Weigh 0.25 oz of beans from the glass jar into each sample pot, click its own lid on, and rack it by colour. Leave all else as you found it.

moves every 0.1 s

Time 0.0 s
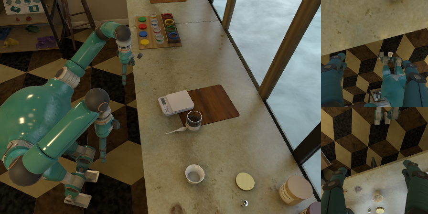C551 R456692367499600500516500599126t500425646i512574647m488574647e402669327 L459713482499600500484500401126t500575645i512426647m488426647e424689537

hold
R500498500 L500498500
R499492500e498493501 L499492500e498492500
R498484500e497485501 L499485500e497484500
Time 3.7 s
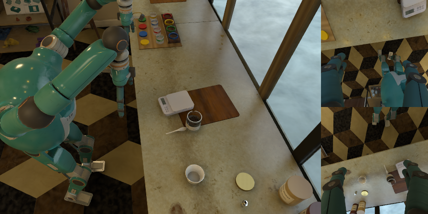C551 R473657396499600500504500600126t500425646i512574647m488574647e415633354 L462678510499600500497500400126t500575645i512426647m488426647e416654554

B518534538
B517532537
B515529534
B513525529
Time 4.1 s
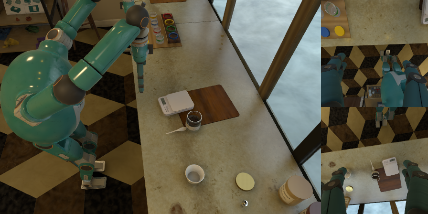C551 R485657423499600500493500600126t500425646i512574647m488574647e432633376 L461678535499600500507500400126t500575645i512426647m488426647e411654574

B510519522
B506512514
B503505506
B502503501
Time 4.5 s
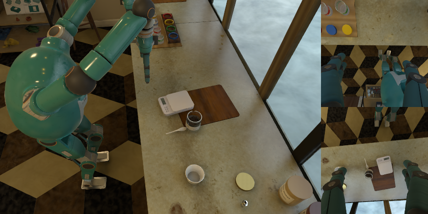C551 R488657432499600500489500599126t500425646i512574647m488574647e439633385 L460678543499600500511500401126t500575645i512426647m488426647e408654582

B504506499
B509512499
B513517500
B516522501
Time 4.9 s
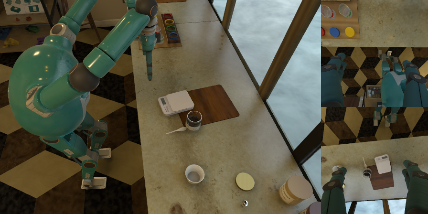C551 R491657437499600500490500599126t500425646i512574647m488574647e441633390 L464678549499600500511500401126t500575645i512426647m488426647e411654587

B519526501
B522529500
L500500501 B524532500
B526534500
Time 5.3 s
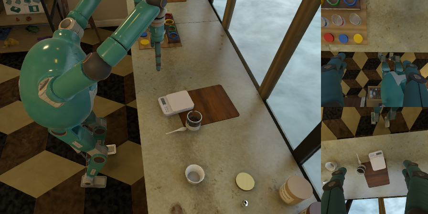C551 R499657451499600500489500599126t500425646i512574647m488574647e449633403 L472678563499600500511500401126t500575645i512426647m488426647e418654600

B527536500
B528537500
B528537500
B527536500
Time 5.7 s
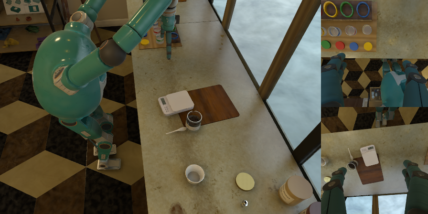C551 R510657469499600500490500599126t500425646i512574647m488574647e460633420 L482678580499600500511500401126t500575645i512426647m488426647e429654618

B526535500
B524533501
B522530501
B520527500
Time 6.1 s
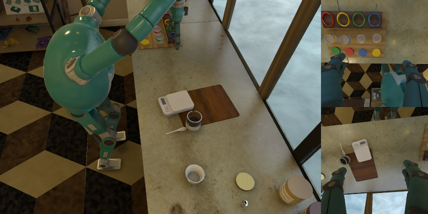C551 R519657484499600500489500599126t500425646i512574647m488574647e469633436 L491678596499600500511500401126t500575645i512426647m488426647e437654633

B517523500
B514518500
B510513500
B506509500
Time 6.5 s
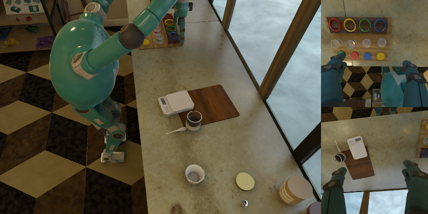C551 R524657492499600500489500599126t500425646i512574647m488574647e474633445 L496678604499600500511500401126t500575645i512426647m488426647e443654642

B503504500
hold
hold
hold
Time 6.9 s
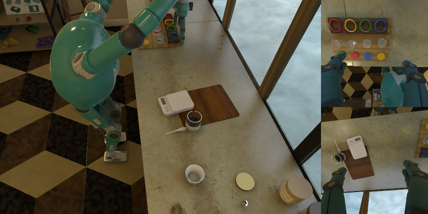C551 R524657492499600500489500599126t500425646i512574647m488574647e475633446 L496678604499600500511500401126t500575645i512426647m488426647e443654643

hold
hold
R499501496500494500500t500507500i500493500m500493500e498498497 L499501503500503498500t500492500i500508500m500508500e493497504
R498503491499487501500t500512500i500488500m500488500e494497494 L497502505500507496500t500488500i500512500m500512500e487497508
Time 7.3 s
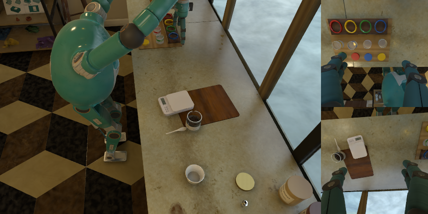C551 R523657491499600500483500599124t500429646i512570647m488570647e474633446 L496679605501600500508500400124t500571646i512430647m488430647e442653644

R496504486499482501500t500511500i500489500m500489500e492495491 L495503507500511494500t500489500i500511500m500511500e482499511
R496504484499478501500t500509499i500491499m500491499e490494489 L495504510500513492500t500491500i500511500m500511500e480504513
R496505482499474502500t500509502i500493501m500493501e491496488 L495506512499514491500t500493500i500511500m500511500
R495505481498472502500t500497500i500498500m500498500 L494508513499515491500t500494500i500511500m500511500
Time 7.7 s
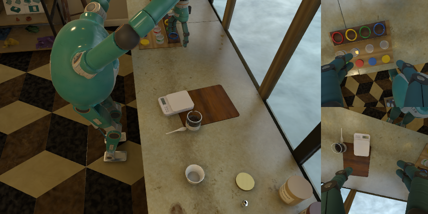C551 R522659484497600497450501587100t500441647i512558647m488558647e471631441 L494681609513599498488499401097t500559646i512445647m488445647e434655649

R496506480498472501500t500499500 L494510512498516491500t500494500i500510500m500510500
R495506480498472501500t500499498i500501499m500501499e492501484 L494511512498516491500t500494500i500504500m500504500
R495506479498472502500t500514501i500490501m500490501e492501485 L494514513497516491500t500493500i500504500m500504500
R495505480498472502500t500531500i500475500m500475500e495504485 L494516513497516492500t500499500i500501500m500501500
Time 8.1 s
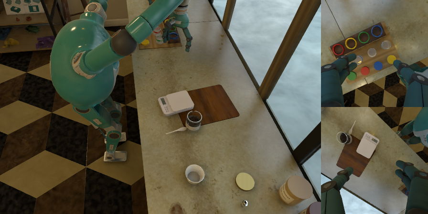C551 R520662475497600494419501559092t500445646i512554647m488554647e468632434 L491686614525596490464499407084t500552646i512451647m488451647e421659655

R495507480498472502500t500499500i500501500m500501500e496507483 L494518513496516492500t500491500i500511499m500511499
R495508480498472501500i500509499m500509499e492504483 L494521513496516492500t500500499i500501500m500501500
R496510480498472501500e489502483 L494524513495516492500t500497500i500502500m500502500
R495511480498472501500e489505481 L494524513495516492500i500496500m500496500
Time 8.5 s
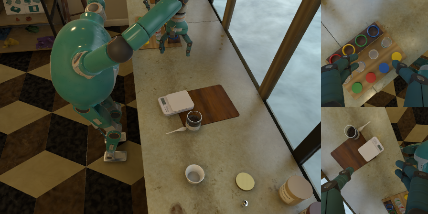C551 R518665466499599490402501520098t500441646i512557647m488557647e465634426 L489696619532592476443499418077t500550646i512455647m488455647e405663658

R495513480498472500500t500498499 L495522513495515493500t500499500
R495517480498472500500 L496522511496513495500
R495516480498472499500 L498516508497510495500
R495517480498472499500 L498513505498508497500
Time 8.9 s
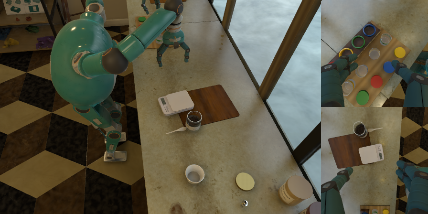C551 R516673457504599488402501478100t500441645i512558647m488558647e461639417 L487704623535587465429500429078t500548646i512453646m488453646e395664657

R495517480497472499500 L498507503499504498500
R495517480497472499500
R495517480498472500500 L500500500500500500500
R495517479498472500500
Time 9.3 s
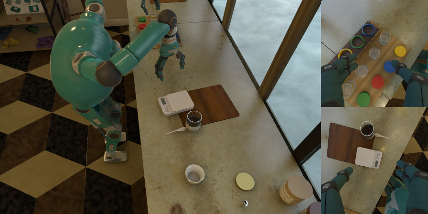C551 R514680448510599488420501440100t500441645i512558647m488558647e456646407 L487705624535587464428500431078t500548646i512453646m488453646e394664657

R495519479498472499500e481514480
R495521480498472498500
R494523480498472498500
R494524480499472499500
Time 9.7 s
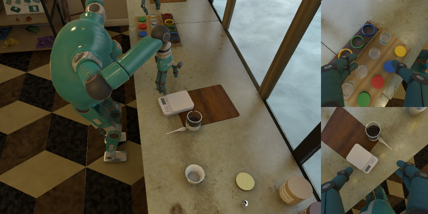C551 R512689439517598491452501412100t500441645i512558647m488558647e448653398 L487705624535587464428500431078t500548646i512453646m488453646e394665657

R495526479499472499500
R495527479499472498500
R495528479499472498500
R495527480500472498500
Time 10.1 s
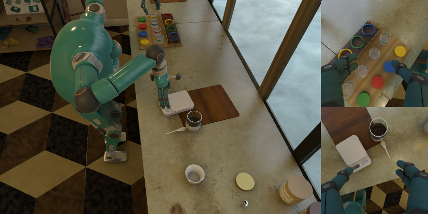C551 R510701430522598499492501400100t500441645i512558647m488558647e437662390 L487705623535587464428500431078t500548646i512453646m488453646e394665657

R495527480500472498500
R495527480499472498500
R496525481499474498500
R497522483499477498500
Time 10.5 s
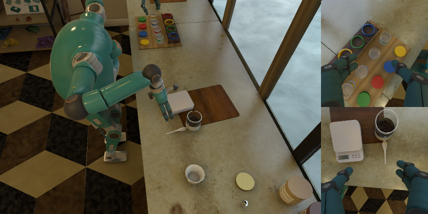C551 R509713421523597508531501405100t500441645i512558647m488558647e427668387 L487705623535587464428500431078t500548646i512453646m488453646e394665657

R497517487500482499500
R498513491500487499500
R499507495500493499500
hold
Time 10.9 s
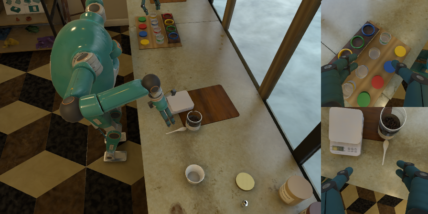C551 R508717418523597512547500412100t500441645i512558647m488558647e423670386 L487705623535587464428500431078t500548646i512453646m488453646e394665657

hold
hold
L501491497500499501500
R500500499499500500500 L503482492500498501500
L507480481502494502500
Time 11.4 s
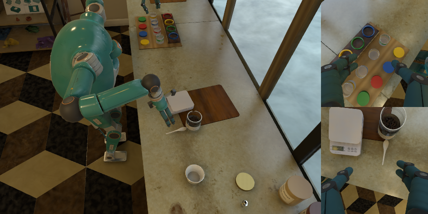C551 R508717418523597512546500411100t500441645i512558647m488558647e423670386 L488701622534587464429499430078t500548646i512453646m488453646e396664657

L512485469503490504500
L515492458503488505500
L517499454504486505500
L516511456504486505500
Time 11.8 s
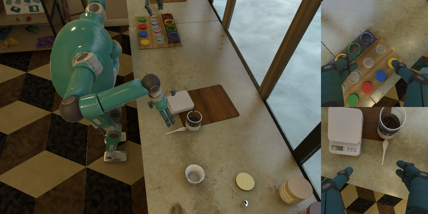C551 R508717418523597511546499411100t500441645i512558647m488558647e423670386 L494697606533591476442499419078t500548646i512453646m488453646e412663657

L514524461503488505500
L511536471502491504500
L507542481501494502500e521506496
L504542489500496501500e511506499
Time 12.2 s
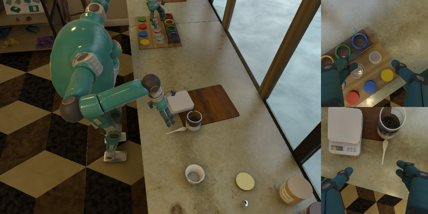C551 R508717418523597511546499411100t500441645i512558647m488558647e423670386 L499711593531594484454500411078t500548646i512453646m488453646e428665655

L502537494
L501530498
L500523499500500500500
L500512500
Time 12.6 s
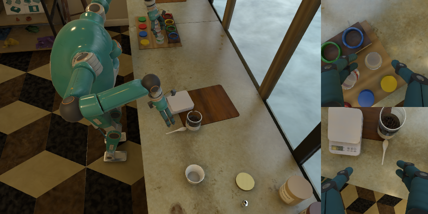C551 R508717418523597511546499411100t500441645i512558647m488558647e423670386 L500725592531594484456500410078t500548646i512453646m488453646e430668655

hold
hold
hold
L499509501t500491500i500509500m500509500
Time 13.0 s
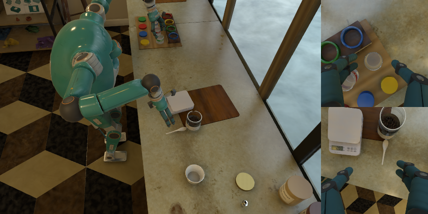C551 R508717418523597512546499411100t500441645i512558647m488558647e423670386 L500726592531594484455500410078t500548646i512453646m488453646e430668655

L499518502t500488500i500512500m500512500
L500521502t500489500i500512500m500512500
L500518501t500489500i500512500m500512500
L500513500t500488500i500512500m500512500
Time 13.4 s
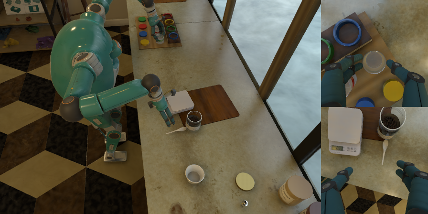C551 R508717418523597512546499411100t500441645i512558647m488558647e423670386 L499734592531594484455500410050t500535646i512467647m488467647e431671656

L500509500t500492500i500507500m500507500
L500505500t500496499i500503500m500502500
Lt500493498i500505499m500504499
Lt500489497i500508498m500507498
Lm500508498
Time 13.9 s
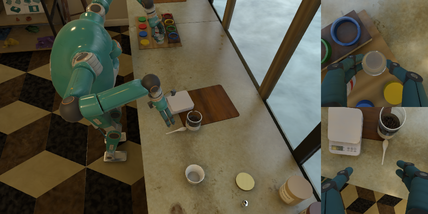C551 R508717418523597512546500411100t500441645i512558647m488558647e423670386 L499736592531594484456500410044t500531645i512470646m488470646e431671656

Lt500488497i500510498m500509498
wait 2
L500491498
L500480495
L503471485501501500500
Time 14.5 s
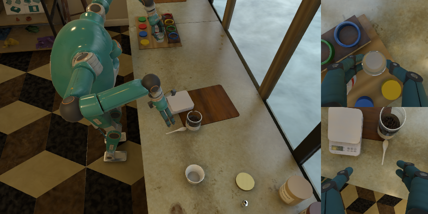C551 R508717418523597511546499411100t500441645i512558647m488558647e423670386 L499730591531594485455500410044t500531645i512470647m488470646e431670655

L505471474501502500500e522490488
L507477461500503500500e533492482
L508485453500503500500e540494477
L509492449500503500500e544497472
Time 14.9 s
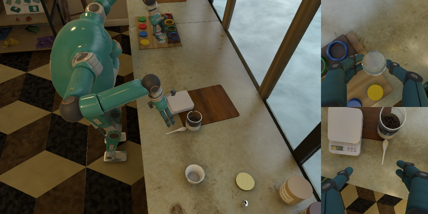C551 R508718418523597511546499411100t500441645i512558647m488558647e423670386 L503722573530594484452501412044t500531645i512470647m488470646e445667648

L509495448500504500500e542497469
L509498448499504500500e540498465
L509500448499504500500e537498462
L509500448500504500500
